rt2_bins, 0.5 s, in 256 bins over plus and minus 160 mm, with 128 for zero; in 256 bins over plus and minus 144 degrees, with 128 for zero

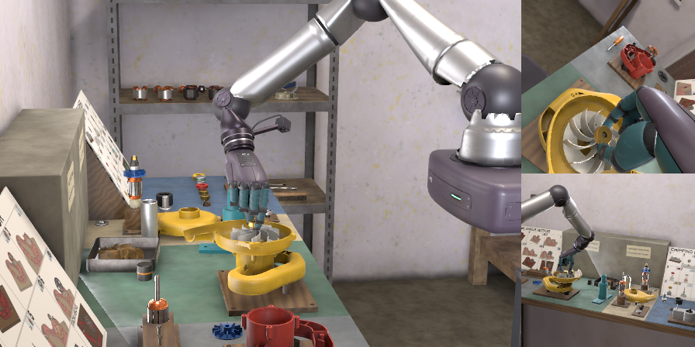R 435 -226 133, 0 -1 -100, -15 99 -1, 9, tips 11 30 124, 16 64 125, 7 44 69, -10 40 62, -21 39 56. Base. Camera 684 1329 604, -16 -96 -23, -99 16 1

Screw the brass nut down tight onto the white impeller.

0 128 128 128 128 128 77 255 129 128 129 128 128 128 128 128 125 128 129 125 127 129 126 128 128 128
